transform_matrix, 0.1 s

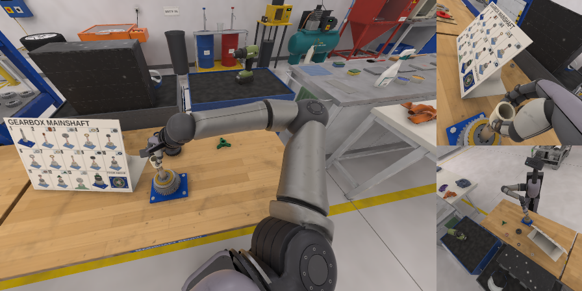R 465 -41 202, -3 37 -93, 100 9 1, 23, tips 13 21 104, 20 56 105, 5 58 105, -9 36 47. Base. Head -35 48. Camera 115 -47 585, 55 -38 -74, -58 -82 0
matrix: -0.087 0.996 -0.027 0.465 0.925 0.091 0.370 -0.041 0.371 0.008 -0.929 0.202; gripper: 0.023; thumb: 0.013 0.021 0.104; index: 0.020 0.056 0.105; middle: 0.005 0.058 0.105; ring: -0.009 0.036 0.047
base: 0.000 0.000 0.000
head: -0.613 0.837

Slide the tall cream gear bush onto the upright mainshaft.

matrix: -0.087 0.996 -0.026 0.465 0.924 0.091 0.370 -0.041 0.371 0.008 -0.929 0.185; gripper: 0.009; thumb: 0.015 0.045 0.096; index: 0.018 0.045 0.102; middle: 0.005 0.048 0.101; ring: -0.009 0.035 0.048
head: -0.610 0.836
